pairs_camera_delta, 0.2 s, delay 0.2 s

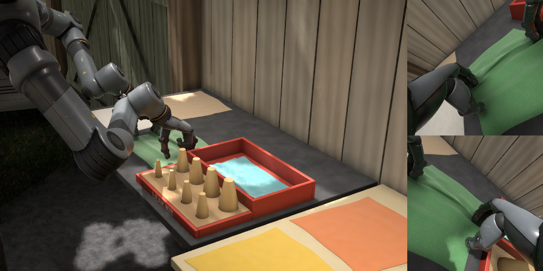R -80 49 1619, -1 92 39, 85 -20 49, 45, tips 17 17 123, 26 78 125, 6 79 124, -13 40 66. L -190 -17 1772, -2 91 41, -84 21 -50, 47, tips 17 -16 124, 27 -79 125, 6 -79 125, -13 -40 66. Base. Camera 722, 0 -92 -40

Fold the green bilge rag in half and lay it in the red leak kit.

R: position x=+13 y=-4 z=+8 rotation rx=+0.7 ry=+0.3 rz=-0.7 grip=-1 thumb thumb_x=+0 thumb_y=-1 thumb_z=+0 index index_x=+0 index_y=-2 index_z=+0 middle middle_x=+0 middle_y=-2 middle_z=+0 ring ring_x=+0 ring_y=+0 ring_z=+0 | L: position x=+18 y=-6 z=+11 rotation rx=+0.5 ry=+0.5 rz=-0.9 grip=-1 thumb thumb_x=+0 thumb_y=+1 thumb_z=+0 index index_x=+0 index_y=+2 index_z=+0 middle middle_x=+0 middle_y=+1 middle_z=+0 ring ring_x=+0 ring_y=+0 ring_z=+1 | base forward=+0 left=+0 turn_left=+0.0
